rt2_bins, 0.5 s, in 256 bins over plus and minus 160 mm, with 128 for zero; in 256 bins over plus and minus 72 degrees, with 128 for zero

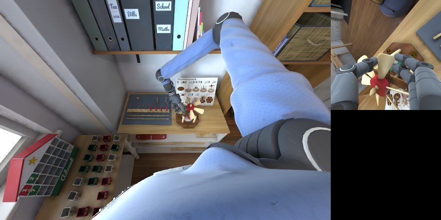R 587 -380 196, -49 -27 -83, 80 23 -55, 36, tips 0 -31 176, 15 30 178, -15 24 178. Base. Head -23 53. Camera 126 -36 971, 55 -23 -80, -39 -92 0

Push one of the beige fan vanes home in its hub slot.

0 129 126 130 131 129 130 221 128 130 127 128 126 128 128 126 127 128 128 128 128 128
